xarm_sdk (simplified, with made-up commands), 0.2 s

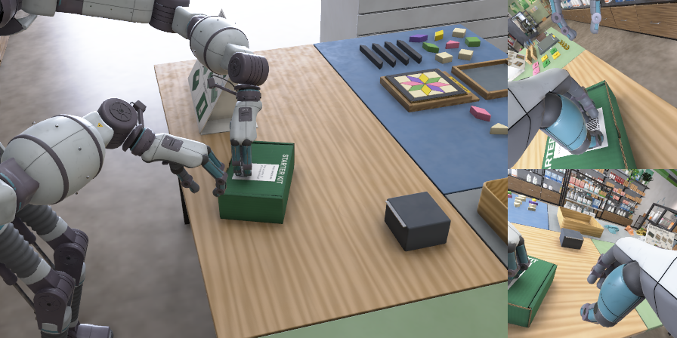R 584 -267 186, 29 13 -95, 92 -30 24, 40, tips 21 28 153, 30 88 155, 6 88 155. L 659 -67 101, -3 -1 -100, -1 100 -1, 25, tips 22 -35 153, 30 -81 155, 6 -80 154. Base. Camera 713 -1281 941, -1 82 -58, 100 -1 -4
right.set_servo_cartesian([584.0, -267.3, 186.3, 165.6, -11.8, 74.9])
right.set_gripper_position(287)
right.move_thumb(21.3, 27.6, 153.3)
right.move_index(30.0, 88.0, 155.1)
right.move_middle(6.1, 88.3, 154.8)
left.set_servo_cartesian([659.3, -66.8, 101.0, -179.4, -2.0, -179.2])
left.set_gripper_position(179)
left.move_thumb(22.3, -34.9, 153.3)
left.move_index(30.1, -80.6, 154.6)
left.move_middle(6.1, -80.0, 153.9)
base.move(0.0, 0.0, 0.0)

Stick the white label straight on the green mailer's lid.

right.set_servo_cartesian([586.4, -267.2, 186.3, 165.6, -11.8, 74.9])
right.move_thumb(21.5, 27.9, 153.8)
right.move_index(30.0, 88.5, 155.2)
right.move_middle(6.1, 88.1, 154.0)
left.set_servo_cartesian([658.8, -65.8, 92.0, -179.3, -2.4, -179.2])
left.set_gripper_position(181)
left.move_thumb(20.3, -35.8, 153.3)
left.move_index(30.1, -80.7, 154.6)
left.move_middle(6.3, -82.0, 154.9)
